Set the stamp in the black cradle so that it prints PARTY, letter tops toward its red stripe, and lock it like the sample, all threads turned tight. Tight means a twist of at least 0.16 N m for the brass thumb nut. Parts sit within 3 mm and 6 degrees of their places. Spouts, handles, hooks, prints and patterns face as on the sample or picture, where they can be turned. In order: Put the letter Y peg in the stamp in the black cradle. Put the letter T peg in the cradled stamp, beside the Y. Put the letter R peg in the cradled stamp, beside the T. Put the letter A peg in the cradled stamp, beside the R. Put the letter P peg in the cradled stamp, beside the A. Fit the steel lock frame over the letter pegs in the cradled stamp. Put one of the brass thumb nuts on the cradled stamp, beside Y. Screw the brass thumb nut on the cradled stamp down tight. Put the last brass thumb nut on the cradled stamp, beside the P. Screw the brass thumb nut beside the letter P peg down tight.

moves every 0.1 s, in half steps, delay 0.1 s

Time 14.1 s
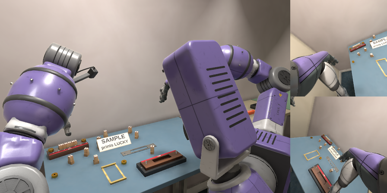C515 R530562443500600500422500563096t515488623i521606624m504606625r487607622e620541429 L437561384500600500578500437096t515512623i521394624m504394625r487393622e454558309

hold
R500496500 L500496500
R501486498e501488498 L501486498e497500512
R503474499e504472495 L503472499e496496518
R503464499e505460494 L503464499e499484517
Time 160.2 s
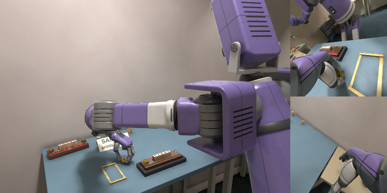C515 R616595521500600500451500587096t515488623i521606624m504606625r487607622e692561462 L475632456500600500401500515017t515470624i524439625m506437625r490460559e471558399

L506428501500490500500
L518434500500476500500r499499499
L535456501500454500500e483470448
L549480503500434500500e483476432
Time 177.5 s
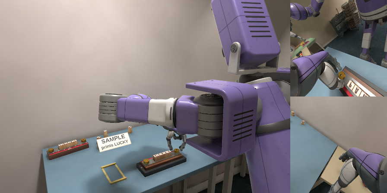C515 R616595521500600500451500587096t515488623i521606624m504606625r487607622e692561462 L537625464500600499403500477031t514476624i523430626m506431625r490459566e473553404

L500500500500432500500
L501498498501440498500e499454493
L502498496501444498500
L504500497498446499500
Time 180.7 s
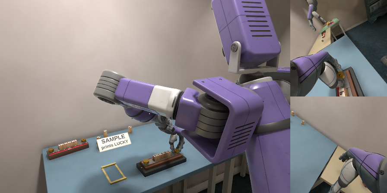C515 R616595521500600500451500587096t515488623i521606624m504606625r487607622e692561462 L538628464500600500417500445018t515472624i524439626m507439625r490458557e474543405

L499500497498570499500
L498500499500580500500
L498500499500594500500
L498500499500604500500e545524570
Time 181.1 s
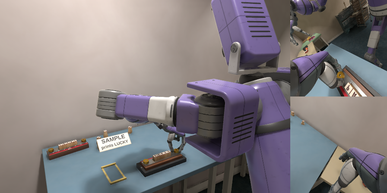C515 R616595521500600500451500587096t515488623i521606624m504606625r487607622e692561462 L538628464500600500400500497018t515472624i524439626m507439625r490457556e476556411

L498500499500608500500
L497500501502608501500e558504574
L497500501502608501500
L497500501501606503500e564490566
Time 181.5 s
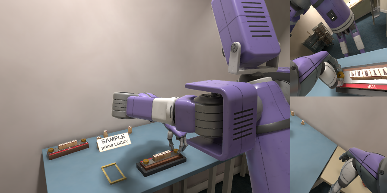C515 R616595521500600500451500587096t515488623i521606624m504606625r487607622e692561462 L538628464501600500429501571018t515472624i524439626m507439625r490457556e488558426

L497500501501604503500e563478558
L499498502501606503500
L498498504501606503500t501491497e551482537
L498500504502588501500t501496499i499504499m500503499
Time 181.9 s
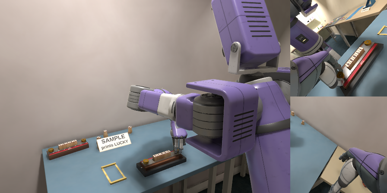C515 R616595521500600500451500587096t515488623i521606624m504606625r487607622e692561462 L538628463501600500501500600018t515472624i524439626m507439625r490457556e501554437

L498500504502560501500t499500500i499500500m500499500
L499500502502532501500t500501500i500499500
L499500502502514501500t500502500i500499500m500499500
L499500502t500502500i500498500m500498500
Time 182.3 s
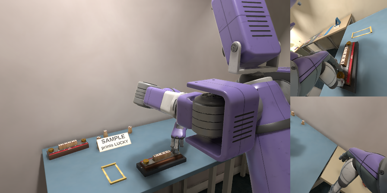C515 R616595521500600500451500587096t515488623i521606624m504606625r487607622e692561462 L538628463501600499540500592021t515473624i524437626m507437626r490457556e503553438

Lt500504500i500497499m500497499
Lt500504500i500493499m500493499r500501504
Lt500502500r500501505
Lt500499500m500497500r500500506
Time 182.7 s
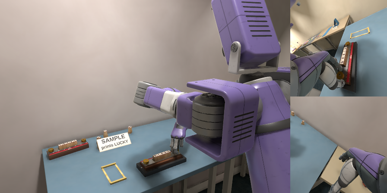C515 R616595521500600500451500587096t515488623i521606624m504606625r487607622e692561462 L537627464500600500540500592030t515477624i524432625m507432625r490458558e503553438

L500496500500492500500t500499500i499499500r500501506
L500488500500478500500e495492497
L500488500500454500500r500502503e485494491
L500492500500422500500r500501502e473506483
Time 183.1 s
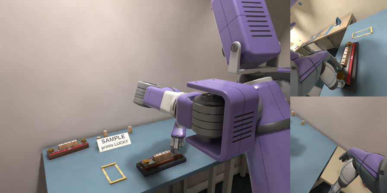C515 R616595521500600500451500587096t515488623i521606624m504606625r487607622e692561462 L538626464500600500529500596031t515476624i523430625m507430625r490459564e502552438

L500498500500402500500e460514472
L500500500500396500500
L498500499500394500500e442508450
L498500499501396498500
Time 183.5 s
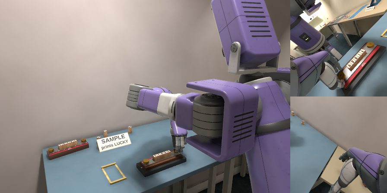C515 R616595521500600500451500587096t515488623i521606624m504606625r487607622e692561462 L538625464500600500457500590031t515476624i523430625m507430625r490460566e491554429

L500500500501394498500e438500435
L500502500499394497500
L498500499500394500500e442488422
L501500498500394500500e451476426
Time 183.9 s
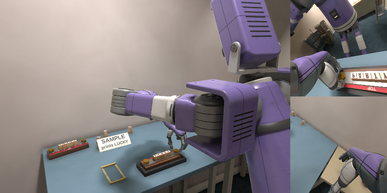C515 R616595521500600500451500587096t515488623i521606624m504606625r487607622e692561462 L537626464500600500405500531031t515476624i523430625m507430625r490460566e478554414

L501500498501402498500
L500500500503418499500e476464453
L500500500502428501500e493444481
L502500501500436500500e504428497
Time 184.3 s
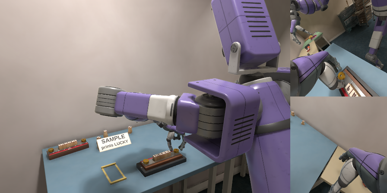C515 R616595521500600500451500587096t515488623i521606624m504606625r487607622e692561462 L537626464499600500407499463031t515476624i523430625m507430625r490460566e473544405

L501500498501446498500
L502498496501456498500e502478496
L502500496498458499500
L500498500500456500500
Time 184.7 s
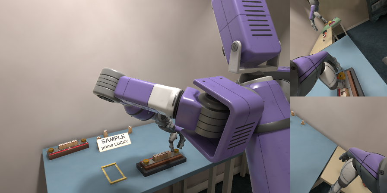C515 R616596521500600500451500587096t515488623i521606624m504606625r487607622e692562462 L538626463500600500428500431031t515476624i523430625m507430625r490460566e473539404

L501498503500446500500
L499504502500426500500
L499500502500406500500
L498498504502398501500e520560534
